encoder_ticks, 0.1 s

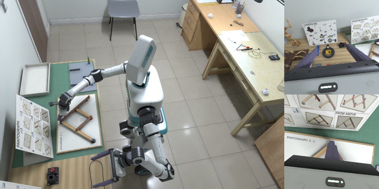R joints 70 6 -66 60 -132 83 44, 647 -39 69, 35 2 -94, 7 -100 0, 0. L joints -30 65 84 124 -93 89 12, 380 503 378, 83 0 -56, 3 -100 4, 128. Torso joints 304. Base. Camera 299 891 1510, -17 -60 -78, -98 17 8
2848,2115,1292,2728,544,2990,2548,0,1707,2785,3003,3462,990,3062,2187,128,304,0,0,2048

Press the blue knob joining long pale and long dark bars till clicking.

2837,2111,1286,2712,541,2973,2543,0,1706,2788,2999,3460,988,3059,2188,128,304,0,0,2048
